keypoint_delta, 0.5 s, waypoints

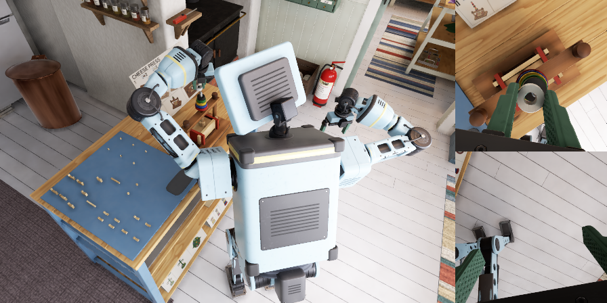R 546 954 954, 0 100 1, 98 -1 21, 110. L -93 767 1031, -8 95 30, 97 1 25, 28. Base. Camera 1892, 3 76 65, 100 -4 0

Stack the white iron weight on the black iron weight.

R500500500 L508509504492499498509500503 B500500500
